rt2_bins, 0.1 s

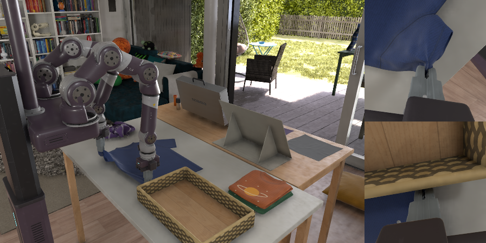R 311 -215 847, -4 1 -100, -100 -1 4, 2. L 244 120 897, -4 1 -100, -89 -45 3, 4. Base. Camera -280 -1199 1602, 58 72 -38, 78 -63 0

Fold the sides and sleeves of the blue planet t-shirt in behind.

0 131 128 131 128 130 128 255 135 128 134 128 130 121 239 128 128 128
